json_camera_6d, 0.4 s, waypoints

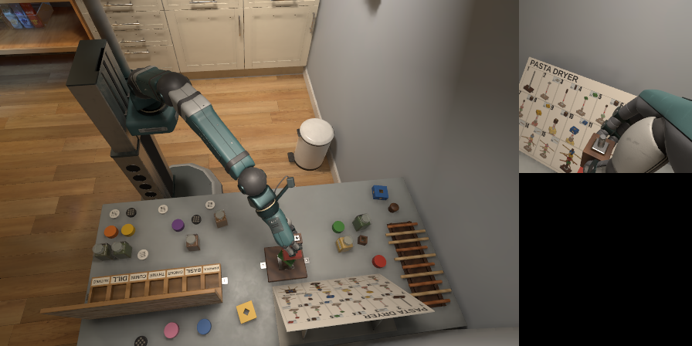R 108 197 825, 46 42 78, 16 83 -54, 25, tips 15 25 125, 21 66 125, 4 65 126. Base. Camera 1115, 3 -51 -86
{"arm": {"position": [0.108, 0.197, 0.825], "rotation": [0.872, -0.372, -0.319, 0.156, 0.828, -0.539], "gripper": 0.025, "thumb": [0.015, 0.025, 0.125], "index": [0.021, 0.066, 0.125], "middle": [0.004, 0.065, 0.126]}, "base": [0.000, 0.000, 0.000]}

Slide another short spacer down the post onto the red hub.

{"arm": {"position": [0.106, 0.228, 0.876], "rotation": [0.871, -0.373, -0.319, 0.156, 0.828, -0.539], "gripper": 0.010, "thumb": [0.016, 0.039, 0.121], "index": [0.020, 0.058, 0.123], "middle": [0.004, 0.061, 0.124]}, "base": [0.000, 0.000, 0.000]}
